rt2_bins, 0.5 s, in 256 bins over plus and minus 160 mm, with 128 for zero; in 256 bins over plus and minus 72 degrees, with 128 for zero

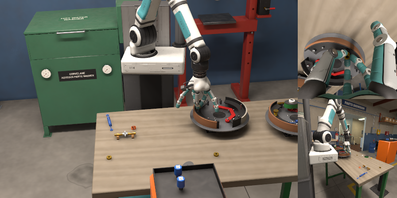R 398 291 112, 2 -1 -100, -99 16 -2, 11, tips 0 -13 146, 90 -29 145, 8 10 146, -9 12 146, -89 -29 145. Base. Camera 1966 267 1006, -87 -11 -48, -11 99 -4

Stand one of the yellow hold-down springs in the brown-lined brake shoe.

0 128 128 112 128 128 128 255 128 128 128 128 128 128 128 128 128 128 128 128 128 128 128 128 128 128
